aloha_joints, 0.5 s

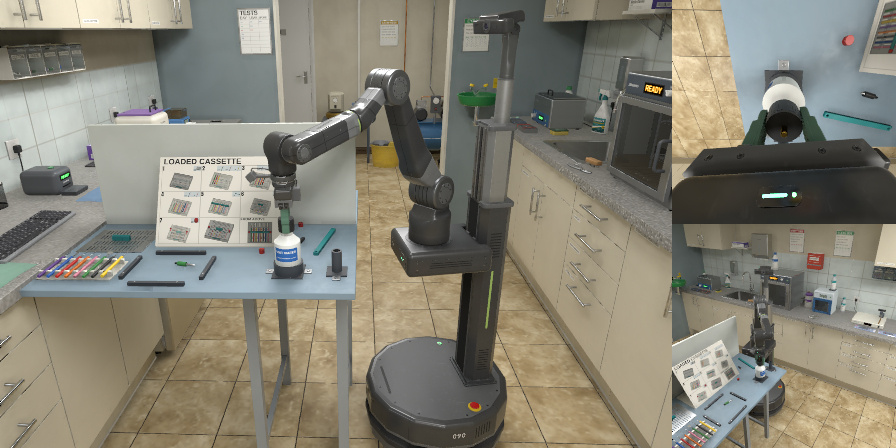R joints -35 39 63 0 77 -140, 569 276 1046, 0 -1 -100, -8 -100 1, 44. Torso joints 455. Base. Camera 588 1570 1555, -11 -92 -37, -99 13 -2
[-0.611, 0.689, 1.106, -0.002, 1.351, -2.450, 0.40, 0.455, 0.000, 0.000, 0.000]

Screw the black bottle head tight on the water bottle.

[-0.609, 0.689, 1.106, 0.003, 1.351, -1.252, 0.31, 0.455, 0.000, 0.000, 0.000]
